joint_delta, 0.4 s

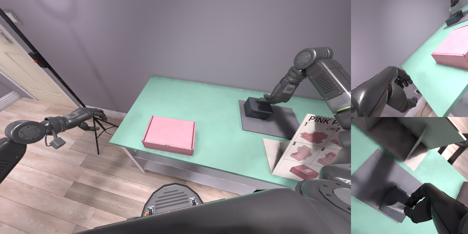R joints 52 71 -33 77 73 -102 -159, 446 -595 978, 59 -26 -77, -70 31 -64, 0, tips 15 38 124, 21 49 125, 4 53 125, -13 47 122, -28 49 109. L joints 11 62 -11 113 84 -46 -22, 456 279 933, 26 -23 -94, -70 62 -34, 35, tips 15 -22 124, 21 -71 125, 4 -72 125, -12 -73 122, -27 -74 109. Torso joints 305. Base. Head -10 50. Camera 82 -14 1389, 61 -11 -79, -17 -98 0

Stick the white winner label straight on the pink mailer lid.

R513494499493492490497501t500505499i499497499m500498499r500500500l500500500 L500500500500500500500501t500500500i500500500m500500500r500500500l500500500
